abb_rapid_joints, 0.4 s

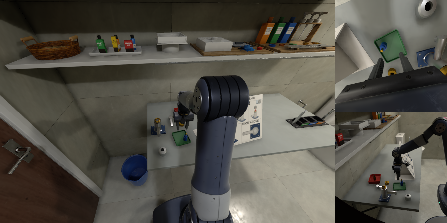R joints 7 30 88 0 62 -3, 496 -56 107, -1 0 -100, 8 100 0, 44. Torso joints 492. Base. Head -12 40. Camera 24 136 667, 74 -16 -65, -21 -98 0
MoveAbsJ [7.4,30.5,87.8,0.0,62.1,-3.1], vmax, fine, tool0;
g_MoveTo 44.1;
Set_torso [492.0];
Set_base [0.0,0.0,0.0];
Set_head [-12.0,40.4];

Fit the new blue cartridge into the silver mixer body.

MoveAbsJ [8.9,30.0,89.6,0.0,60.9,-4.6], vmax, fine, tool0;
Set_head [-12.1,40.4];
